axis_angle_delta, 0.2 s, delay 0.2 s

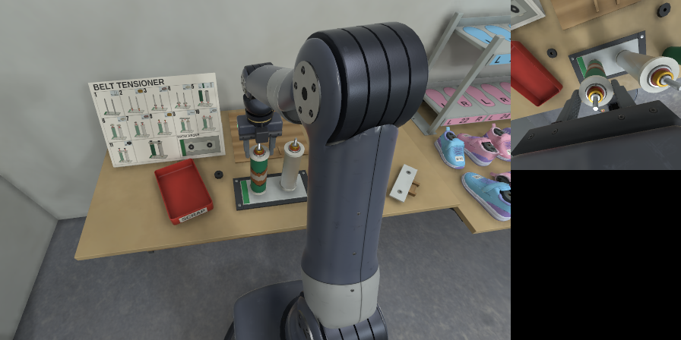R 503 63 204, 0 -1 -100, 1 -100 1, 58. Base. Head -8 51. Camera 17 143 729, 62 -9 -78, -14 -99 0

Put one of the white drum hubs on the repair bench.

position: -0.1 -0.1 4.0; rotation: -0.48 -0.88 0.00 0.1; gripper: 4.7
base: 0.0 0.0 0.0
head: -0.1 -0.1
